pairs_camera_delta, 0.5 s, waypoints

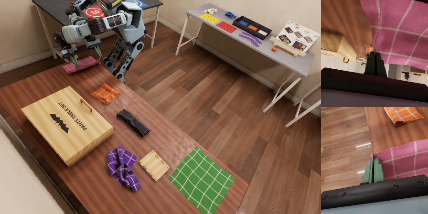R -488 -415 1399, 43 87 25, -66 49 -57, 2. L -621 -312 1280, 44 86 25, 65 -50 57, 2. Base. Camera 1005, 19 -62 -76

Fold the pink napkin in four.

R: position x=-18 y=-17 z=+6 rotation rx=-1.7 ry=+1.6 rz=-1.5 grip=-1 | L: position x=-19 y=-17 z=+6 rotation rx=-1.5 ry=+1.7 rz=-1.7 grip=-2 | base forward=+0 left=+0 turn_left=+0.0
